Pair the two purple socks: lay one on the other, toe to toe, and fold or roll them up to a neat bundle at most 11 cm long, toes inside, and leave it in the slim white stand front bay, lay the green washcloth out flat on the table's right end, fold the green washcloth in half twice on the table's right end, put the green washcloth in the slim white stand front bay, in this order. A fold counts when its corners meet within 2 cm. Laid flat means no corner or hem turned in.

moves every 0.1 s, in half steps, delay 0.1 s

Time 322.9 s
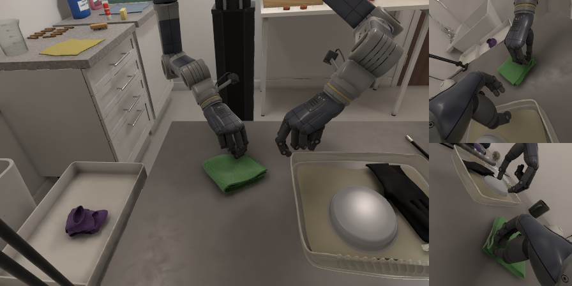C537 R506619399511598482555479419009t515535625i524559625m506558626r490540566l478539560e457593498 L541600376500600500599500515041t515482624i524425625m506425625r490460566l479461559e604559444

R498490504
R499486502
R499482502t500500499
R500478500502500501500t500497500i500504501m499504500
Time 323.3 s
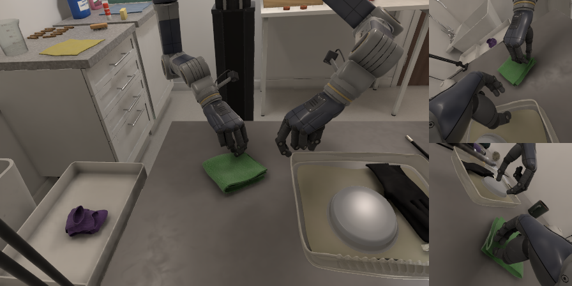C537 R506617399511598483555479419010t515534625i524559625m507559626r490540566l478539560e457593498 L541600376500600500599500515041t515482624i524425625m506425625r490460566l479461559e604559444

R500472496507500504500t500489500i500512501m499512500
R502466492511500506500t500496500i500504501m500504500
R501468485511502508500t500491500i500509500m500509500
R499474479511504508500t500486500i500514500m500513500
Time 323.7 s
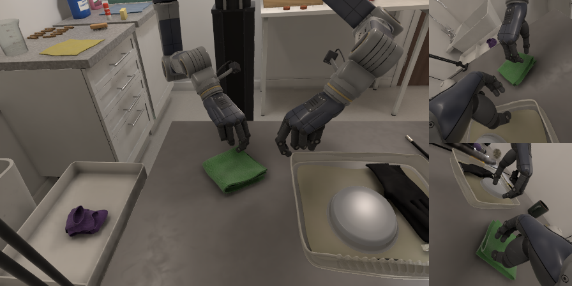C537 R506611398508599488555486418024t515527625i524566626m506567626r490540566l478539560e458593492 L541600376500600500599500515041t515482624i524425625m506425625r490460566l479461559e604559444

R497482476511504506500t500478500i500523500m500522500
R495490475509506505500t500481500m500518500
R492494476504506505500
R492494476504506505500
